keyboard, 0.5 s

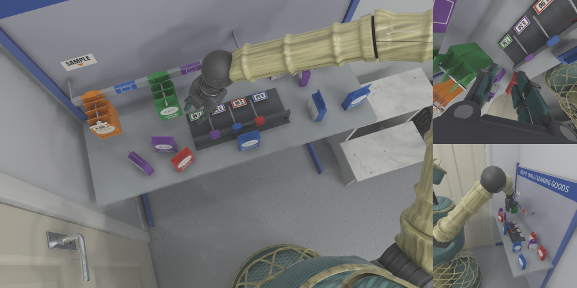R -102 898 434, -31 95 2, 70 25 -67, 40. Camera 1115, -5 94 34, 100 5 0

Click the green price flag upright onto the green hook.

> a12 f107 w46 k8 e24 j4
